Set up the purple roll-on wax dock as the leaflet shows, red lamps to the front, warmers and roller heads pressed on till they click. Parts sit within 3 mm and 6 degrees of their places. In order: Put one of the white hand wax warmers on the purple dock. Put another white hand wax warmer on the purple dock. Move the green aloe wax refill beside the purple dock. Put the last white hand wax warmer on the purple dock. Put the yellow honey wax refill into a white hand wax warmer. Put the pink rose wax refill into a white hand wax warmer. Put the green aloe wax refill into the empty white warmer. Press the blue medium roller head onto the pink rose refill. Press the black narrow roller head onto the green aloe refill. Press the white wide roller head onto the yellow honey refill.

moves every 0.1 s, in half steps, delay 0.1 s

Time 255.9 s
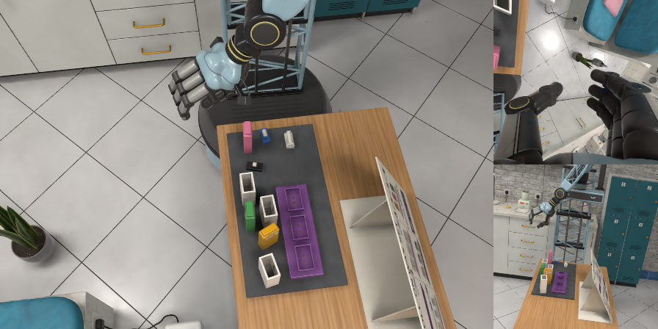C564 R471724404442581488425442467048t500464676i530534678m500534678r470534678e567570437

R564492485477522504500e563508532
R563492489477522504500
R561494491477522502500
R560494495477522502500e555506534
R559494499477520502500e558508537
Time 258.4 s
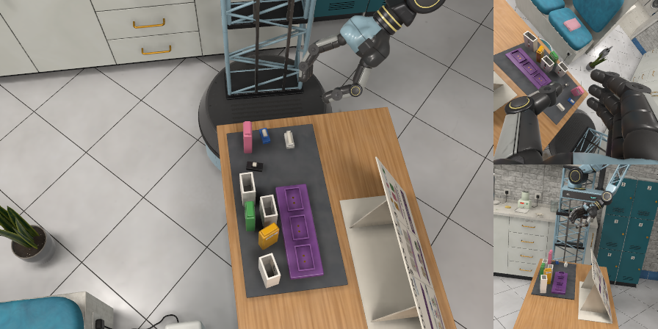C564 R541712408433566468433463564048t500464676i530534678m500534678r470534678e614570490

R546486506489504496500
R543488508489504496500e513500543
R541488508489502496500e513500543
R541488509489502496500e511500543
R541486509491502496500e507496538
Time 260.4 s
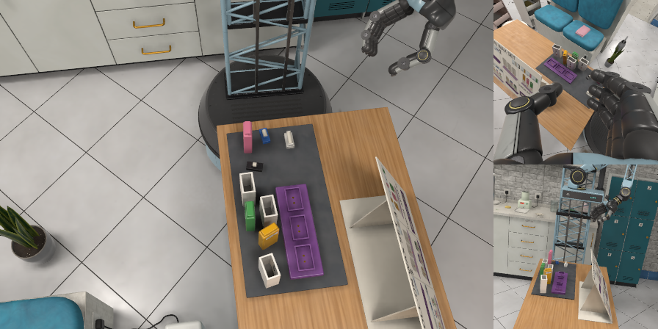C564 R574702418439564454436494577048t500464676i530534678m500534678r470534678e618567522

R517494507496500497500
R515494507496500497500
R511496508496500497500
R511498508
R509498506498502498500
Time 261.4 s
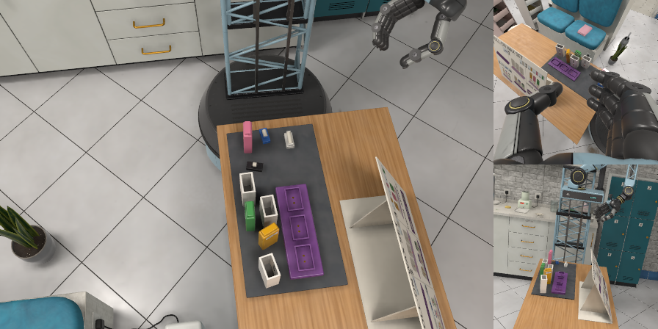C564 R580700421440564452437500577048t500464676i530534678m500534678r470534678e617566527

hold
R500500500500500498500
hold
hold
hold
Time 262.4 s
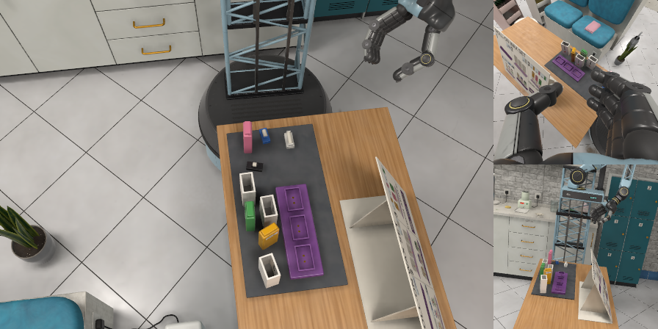C564 R572707410450569448427499569048t500464676i530535678m500535678r470535678e616566515

R439554424512470488500
R437554421512470490500
R437554421512468490500
R437554420512468490500e546614415
R435554419514470490500e524602392
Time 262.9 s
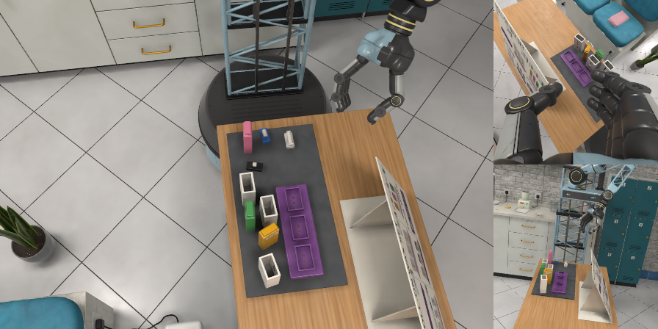C564 R557721391470579446412499548048t500464676i530535678m500535678r470535678e628588497

R434552417514470492500e502590376
R436554417514470492500e485584369
R437554420513470494500
R435556419513470494500
R436556417515470495500
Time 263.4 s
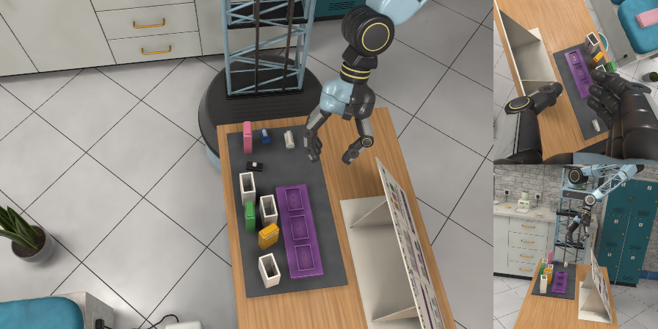C564 R542735371487586451403499525048t500464676i530535678m500535678r470535678e623607465

R436556417515470495500
R438554418515470497500e424556381
R437554420514470499500e420562390
R439554420514470499500e415562397
R437556420514470499500e412562405
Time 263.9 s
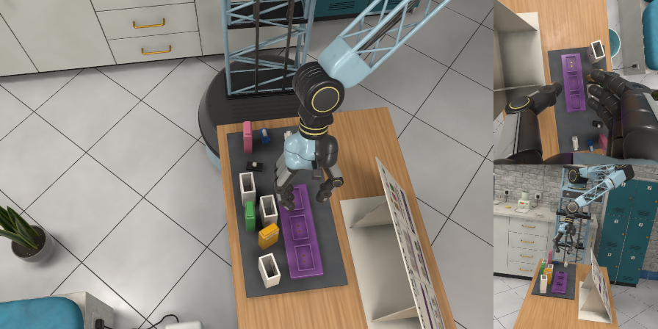C564 R527749350500593462400500500048t500464676i530535678m500535678r470535678e604621436

R437556420514470501500e408566412
R440554418514472501500e410570423
R442554418514472503500e409572431
R443552425514472503500e408570438
R456548441510478502500e427562456
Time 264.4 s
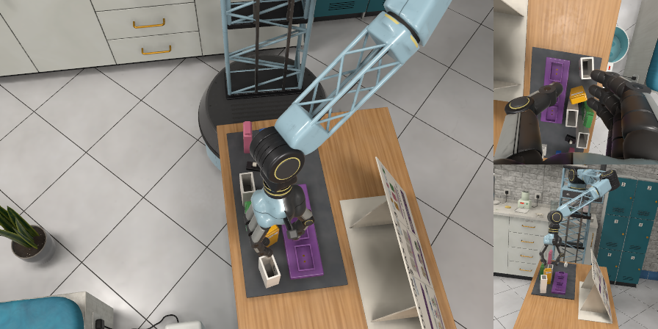C564 R512763330507597476403500475048t500464676i530535678m500535678r470535678e581639416

R470538462506486501500
R489522482
R495510493
R500502498
hold
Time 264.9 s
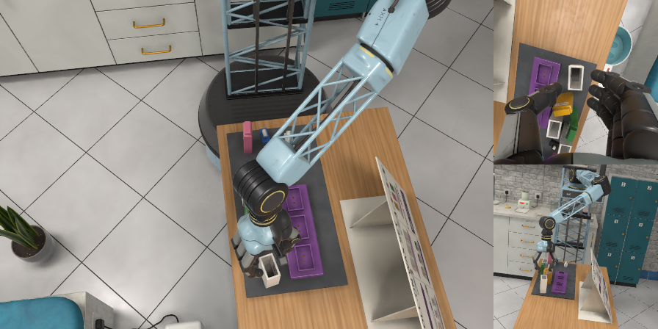C564 R508769325508598479405501469048t500464676i530535678m500535678r470535678e574645412

hold
R501522496
R503546492500500502500
R504564489e489550496
R506560489e490546498
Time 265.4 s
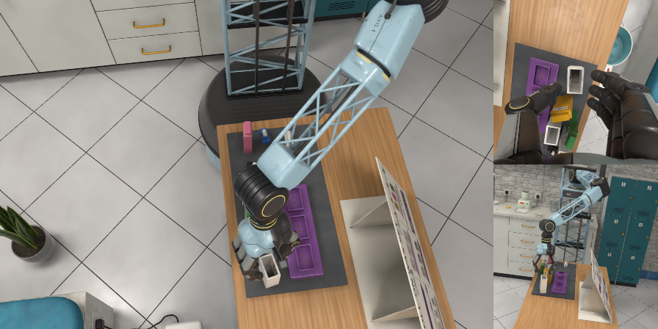C564 R509776324507598479405500468048t500464676i530535678m500535678r470535678e572650412

R501552492e488540498
R501538492e487528496
R501524496e494520499
R502510498e498506500
hold
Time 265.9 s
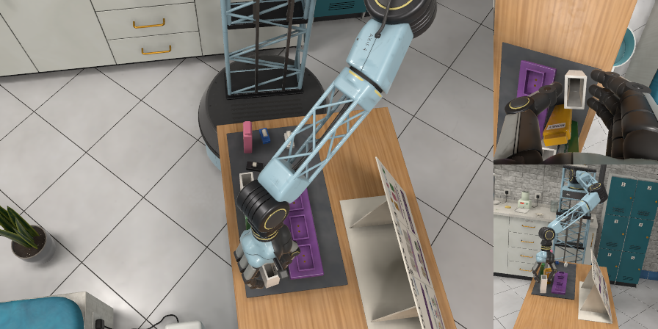C564 R509785322507598479405500469048t500464676i530535678m500535678r470535678e570657411

hold
hold
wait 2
Rt500504499i500497500m500497500r500497500
Rt500506499i500495500m500495500r500495500
hold
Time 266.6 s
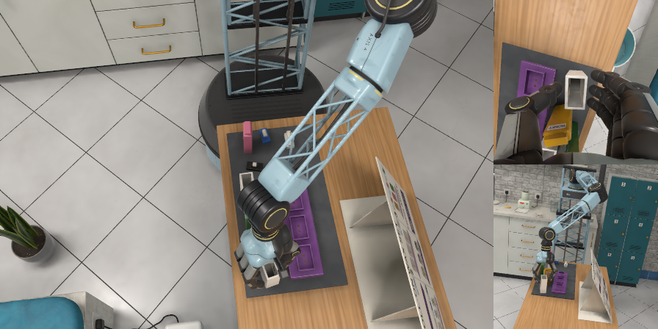C564 R509785322507598479405500469045t500465676i530533678m500533678r470533678e570657411

Rt500505500i500496500m500496500r500496500
Rt500504500i500496500m500496500r500496500
Rt500504500i500496500m500496500r500496500
Rt500504500i500496500m500496500r500496500
Rt500499500i500496500m500496500r500496500
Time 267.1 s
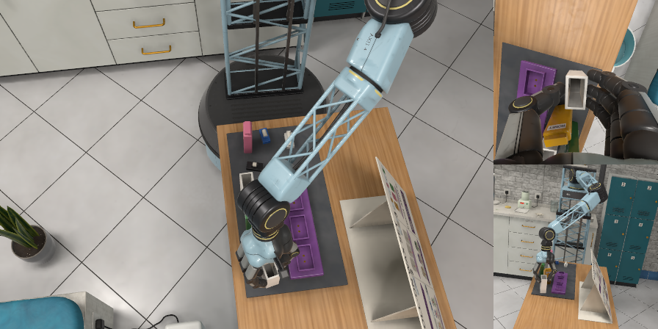C564 R509785322507598479405500469033t500471676i530527678m500527678r470527678e570657411

Rt500503499i500499500m500499500r500499500
Rt500510497i500496499m500496499r500496499
Rt500519494i500493498m500493498r500493498
Rt500520493i500491497m500491497r500491497
R500486500i500490497m500490497r500490497
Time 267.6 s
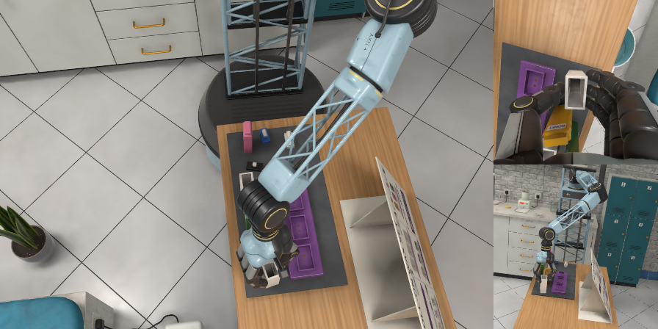C564 R509785322507598479405500469030t500473675i530526678m500526678r470526678e570657411

R500460500i500489497m500489497r500489497
R500432500e517454505
R501412504e521446506
R508406512500502500500
R515404519500504500500e539432519
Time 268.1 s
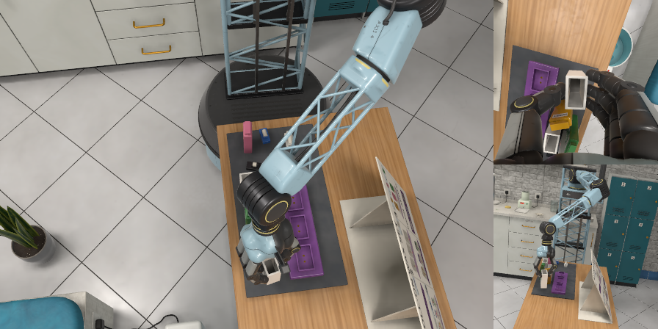C564 R509771323507597479405500469029t500473675i530526678m500526678r470526678e574645413

R524408535500508500500e550432527
R532410547502510500500e558428537
R544422559502512500500e569432547
R552442572502514500500e574442554
R557480579502516500500e573462556
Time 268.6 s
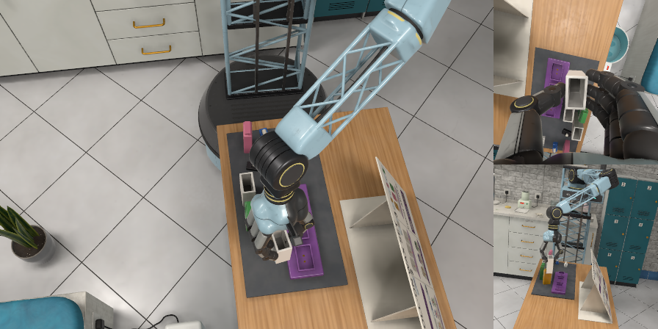C564 R517750334505597478403500476029t500473675i530526678m500526678r470526678e590628423

R555522577502516500500e566488551
R549556568502514500500e550518536
R537574555502510500500e538532525
R525578539502508500500e522540512
R516578525e510550502
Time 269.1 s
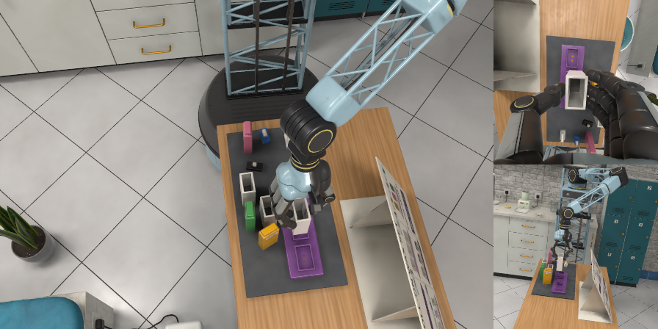C564 R529759350502597478401500488029t500473675i530526678m500526678r470526678e602632431

R508570514e501542496
R503560507e494540491
R502540500e497528495
R500520500
hold
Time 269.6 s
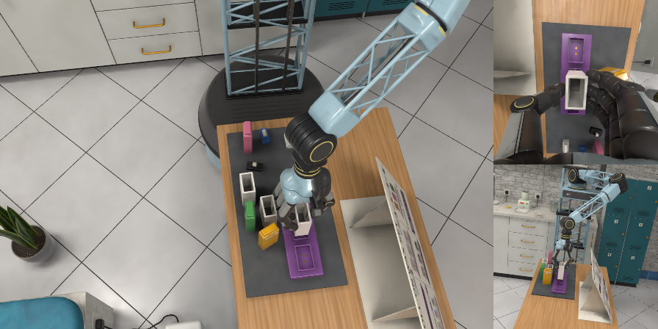C564 R531774353502598478401500489029t500473675i530526678m500526678r470526678e601641430

R500498500
hold
hold
R502504500500502500500t500520493i500488497m500488497r500489497
R502510500500502502500i500488496m500488496r500488496
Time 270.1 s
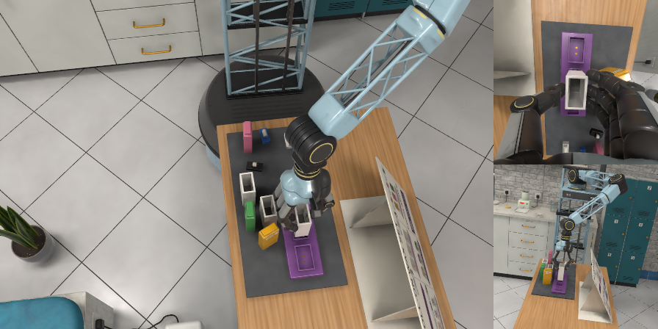C564 R531775353502598478401500490029t500473675i530526678m500526678r470526678e601640430

R502516500
R502520500t500521492
R500520500
R498520502e502522500
R500520502e498520498
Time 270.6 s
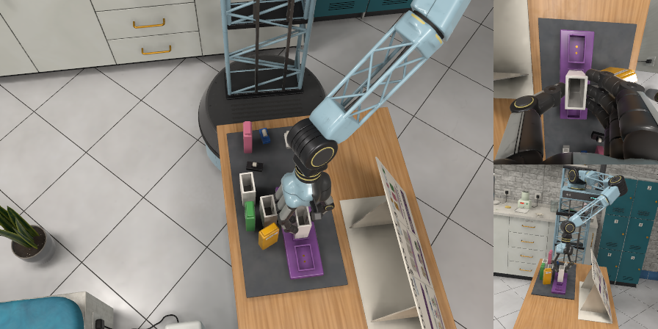C564 R531780353501598478401499490029t500473675i530526678m500525678r470525678e601644430

R500520502e496516497
R500520500e496514497
R500526500
hold
hold
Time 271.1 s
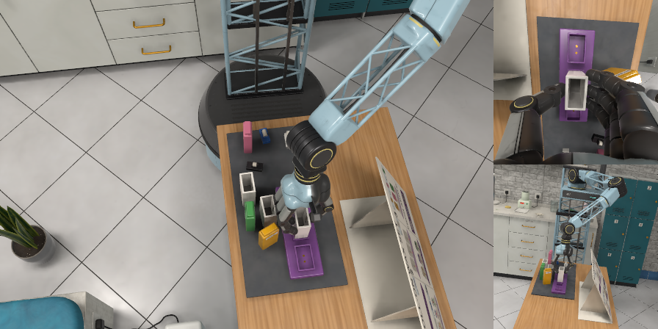C564 R531781353501597478401499490029t500473675i530525677m500525677r470525677e601646430

R500526500
hold
R500526500
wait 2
R500518500
R500508502
R500502500
R500496500
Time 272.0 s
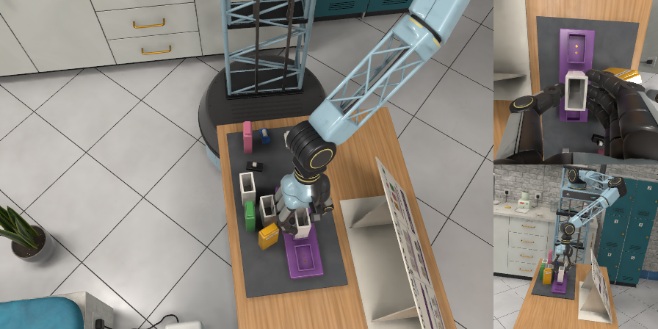C564 R531781353501597478401499490029t500473675i530525677m500525677r470525677e601645430

R500494500
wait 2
R500498500t500511497i500495499m500494499r500495499
Rt500500499i500499500m500499500r500499500
R500500500t500499500i500501500m500501500r500501500
hold
Rt500500499i500501500m500501500r500501500
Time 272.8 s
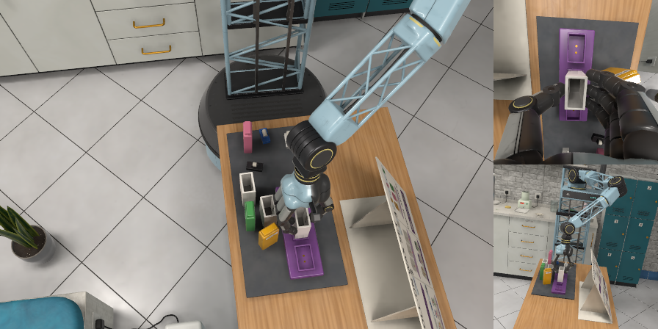C564 R531781353501598478401499490034t500470675i530527678m500527678r470527678e601645430

Rt500499500i500501500m500501500r500501500
Rt500495500i500505500m500505500r500505500
Rt500492501i500507500m500507500r500508500
Rt500494500r500506500
Rt500496500
hold
R500484502t500497500i500503500m500503500r500503500e508496503
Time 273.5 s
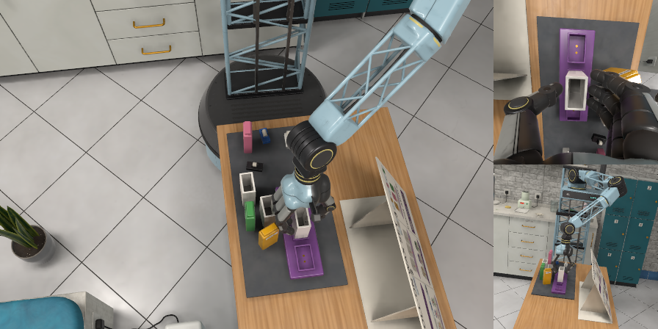C564 R531781353501598478401499490047t500463675i530534678m500534678r470534678e601645430

R500454502i500503500m500503500e510470510
R490428508498500500500r500503500e512450512
R472418521496500499500e506440509
R448436541494500499500m500501500e498454502
R428468560490498498500e491478494
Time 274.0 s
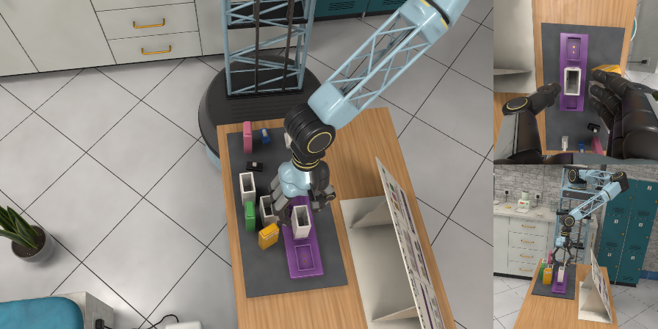C564 R526766357501597475401499490052t500461675i530537678m500537678r470537678e603634432

R415494574489498496500e482502485
R408506579489498496500e472520475
R406510579489498496500e467530470
R409512577488498498500e459538466
R421514567490500498500e459542468
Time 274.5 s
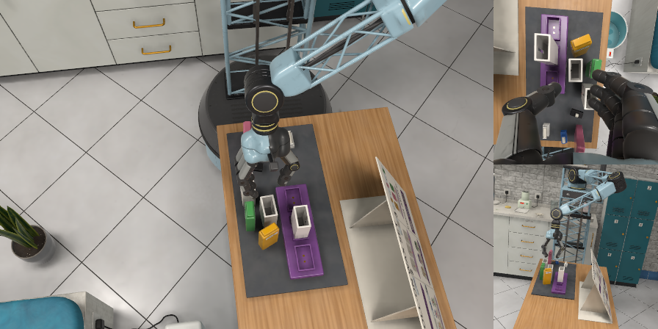C564 R504766376504594465401500488053t500461675i530537678m500537678r470537678e596639426

R440518548492500499500e470544474
R464518530
R483512515498500500500
hold
hold
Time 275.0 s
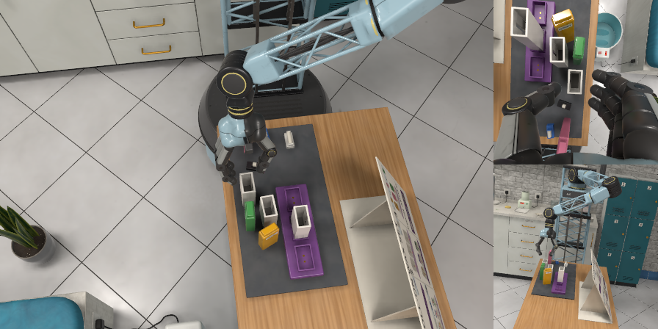C564 R496769383505592462401500488053t500461675i530537678m500537678r470537678e591646423

hold
R501522496
R503546494
R504564491500498500500e491550496
R504564491e491548496
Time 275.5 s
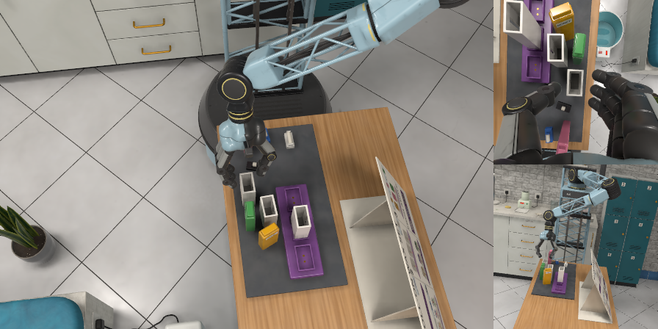C564 R496777382505592462401500487053t500461675i530537678m500537678r470537678e590651422

R501554492e490546498
R499540494e494530499
R499522496500500500500e496518499
R500510498e498508500
hold
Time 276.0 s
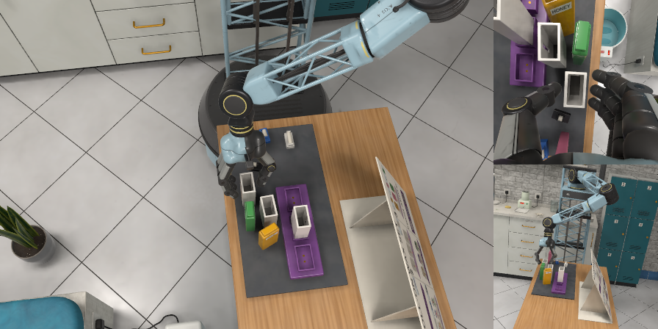C564 R496786380505592462401501487053t500461675i530537678m500537678r470537678e588658421

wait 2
Rt500501500i500499500m500498500r500499500
Rt500504500i500496500m500495500r500495500
hold
Rt500504500i500495500m500495500r500495500
Rt500504500i500496500m500495500r500496500
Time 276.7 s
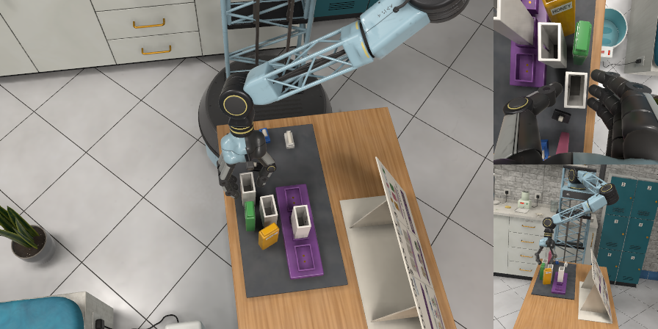C564 R496786380505592462401500487046t500464675i530534678m500533678r470533678e589658422

Rt500504500i500496500m500495500r500496500
Rt500504500i500496500m500495500r500496500
Rt500504500i500496500m500495500r500496500
Rt500504500i500496500m500495500r500496500
Rt500504500i500496500m500495500r500496500
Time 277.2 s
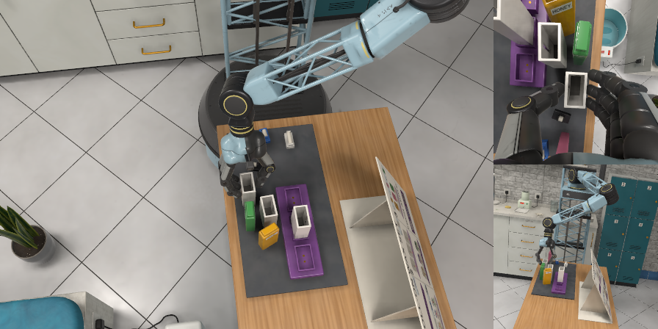C564 R496786380505592462401500487034t500469675i530528678m500526678r470528678e589658422

Rt500499500i500496500m500501500r500496500
Ri500496500m500501500r500501500
Rt500506498i500498499m500496498r500498499
Rt500515496i500496499m500491498r500494499
R500496500t500521493i500493497m500489497r500490497
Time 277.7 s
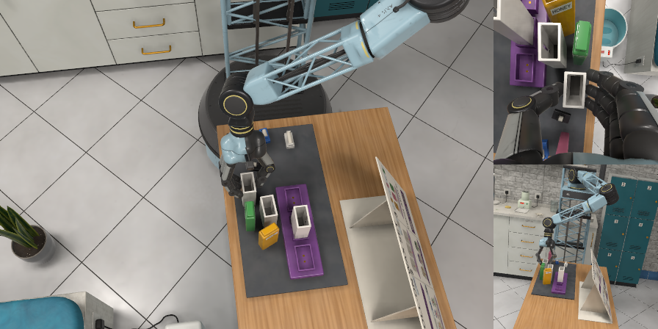C564 R496786380505592462401500487032t500470675i530525678m500525678r470526678e589658422

R500470500t500519494i500492497
R500440500i500491497m500489497r500490497e508456501
R498416500e513440504
R500406502e513430504
R498402500e507422505
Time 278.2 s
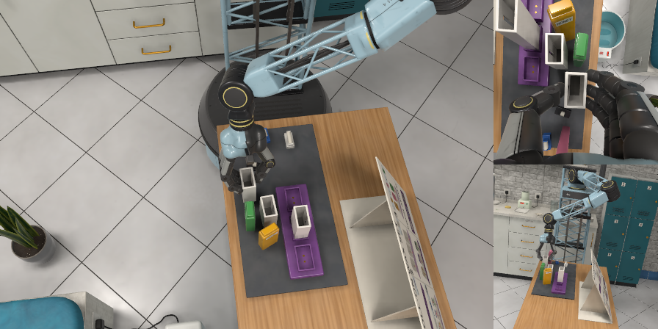C564 R496773380505592462401500487029t500472675i530525677m500525678r470525678e591647422

R500402498e510424510
R503402494e514424515
R511404486e515420519
R527420464e520426524
R548440440e525442529
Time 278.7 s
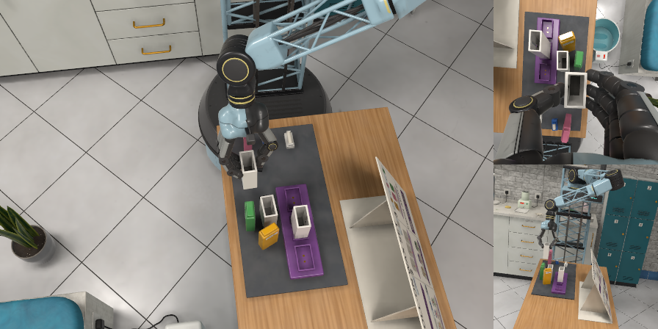C564 R498749379505592462401500487029t500472675i530525677m500525678r470525678e594627426

R566468418e529462530
R571486409500502500500e526482525
R574498406e523494520
R574498406500502500500e518496515
R576500408e516502513
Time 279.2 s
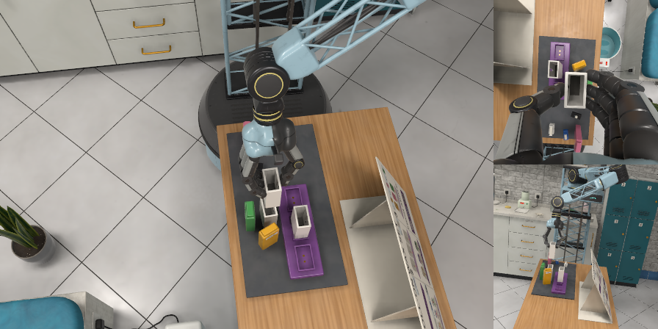C564 R514744358505593462401501488029t500472675i530525677m500525678r470525678e600622432

R574500408e513508508
R569512413e508522501
R561528422498502500500
R544552447
R526566468e498552489
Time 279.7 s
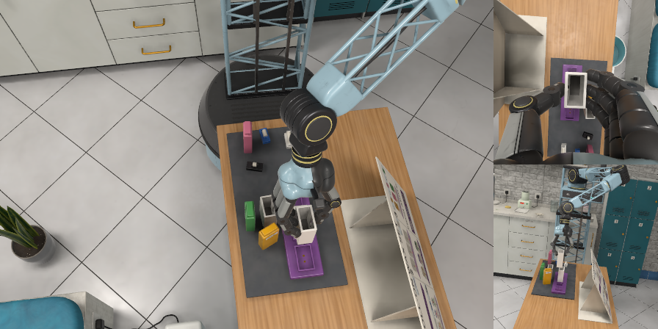C564 R531747336505593463401501489029t500472675i530525677m500525678r470525678e601628432

R508574487e494558487
R502576498e494554489
R500574502e492554488
R500572502e495552493
R500564502e495550493
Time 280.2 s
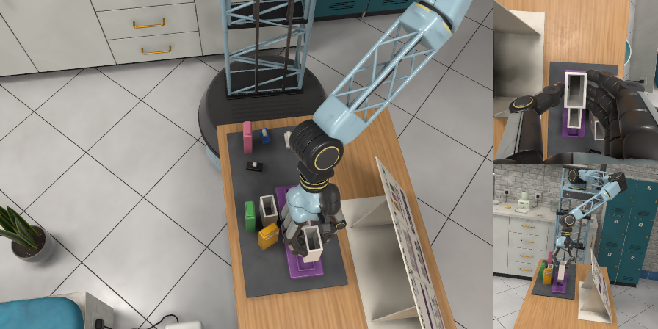C564 R533766333505593463401501489029t500472675i530525677m500525678r470525678e600642429

R498554502e493538495
R498532502
R498516502
hold
hold
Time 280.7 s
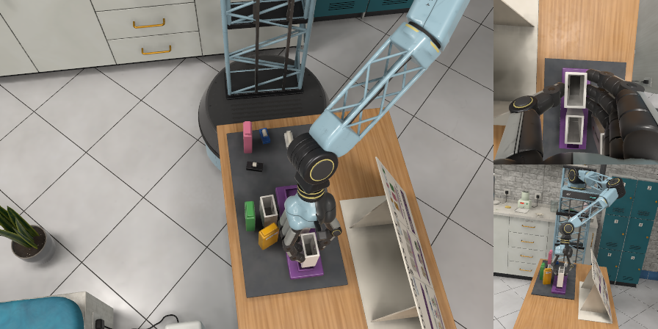C564 R533775333505592462401501489029t500472675i530525677m500525678r470525678e598647428

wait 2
R498502500500500502500t500519493i500490497m500487496r500489496
R496508499500502502500t500520493r500488496
R498514500
R498518500
R500520500
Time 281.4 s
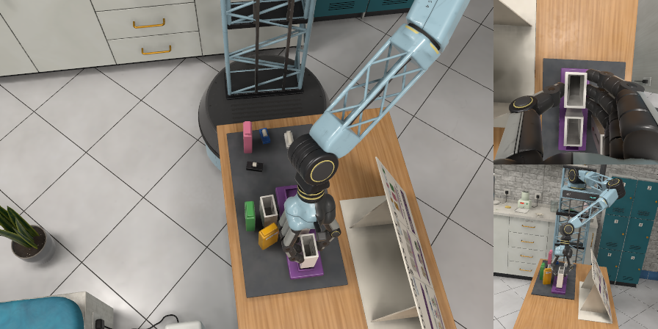C564 R533777333504592462400500490029t500472675i530525677m500525678r470525678e598649428

R500522500
R502520500e502520502
R500520502
R500518502
R500524502
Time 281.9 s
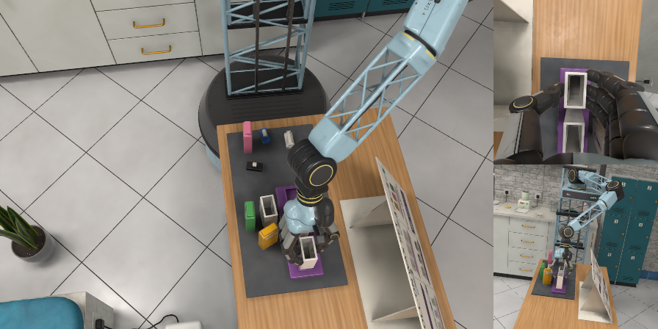C564 R533781333504592462400500490029t500472675i530525677m500525678r470525677e598652428

hold
hold
hold
R500514500
R500506500
R500498500
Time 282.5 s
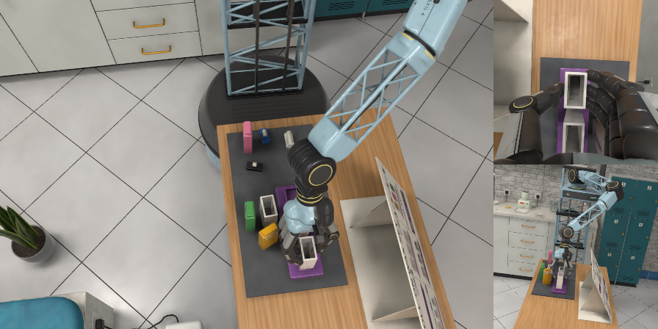C564 R533782333504592461400500490029t500472675i530525677m500524678r470525677e598652427

R500494502
R500492502
hold
hold
R500496500t500511497i500495499m500494499r500495499
Rt500501500i500499500m500499500r500499500
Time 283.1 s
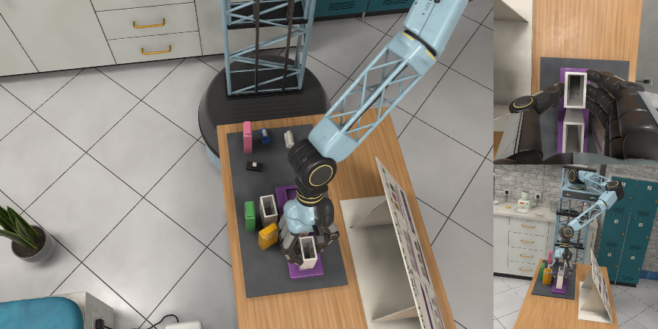C564 R533781333503592462400500490030t500472675i530525677m500525678r470525678e598651427

Rt500499500i500501500m500501500r500501500
R500498500
Rt500500499i500501499m500501499r500501499
Rt500499500i500501500
Rt500495500i500505500m500505500r500505500
Rt500490500i500509500m500510500r500509500
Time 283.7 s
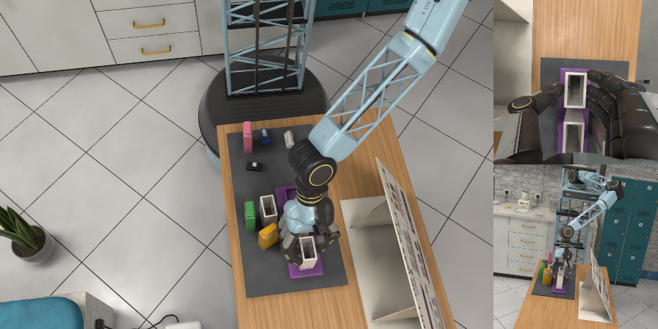C564 R533781333504592462400500490036t500469675i530528678m500528678r470528677e598651427

Ri500509500m500510500r500510500
Rt500494500i500507500r500507500
Rt500498500m500503500
R500484502e507494505
R500454502500502500500
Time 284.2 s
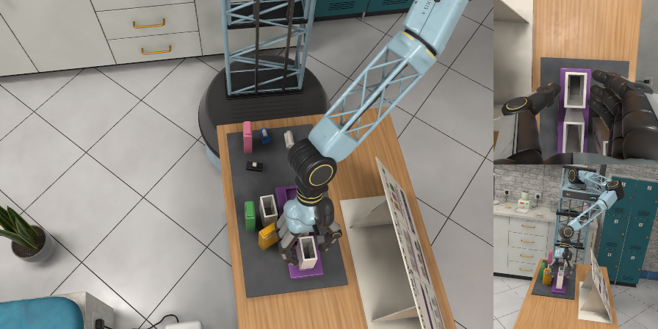C564 R533780333504592462400500490053t500460676i530537678m500537678r470537677e598650428

R495428503502508500500
R488420508502518500500e512436510
R479438514504528501500e516450515
R476468520504536501500e510470510
R474494522506540501500e505486505
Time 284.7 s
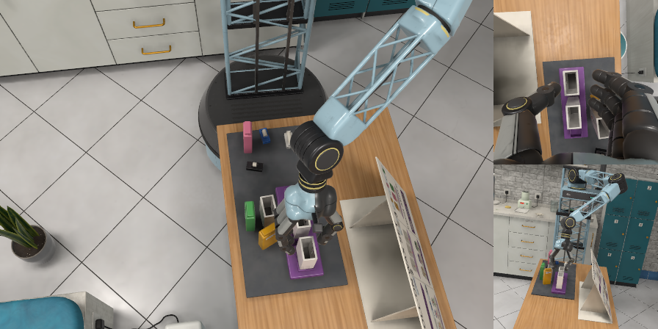C564 R529765336497593463400500508053t500461676i530537678m500537678r470537677e601638430

R472502521506540501500e502488502
R473504524506540499500e502494502
R473502524504540499500
R474502522504542499500
R472504521504542499500
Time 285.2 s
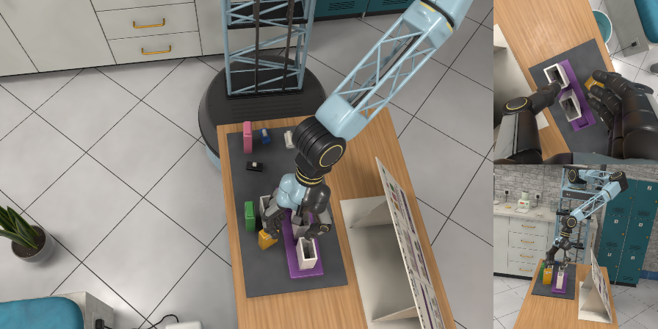C564 R522766342486594470409500542053t500460676i530537678m500537678r470537677e601636430

R472502521504540499500e498506498
R472502521504540499500e502512500
R472502521504540499500e498512498
R472504521504542499500e498516498
R471504523505542497500e495512495
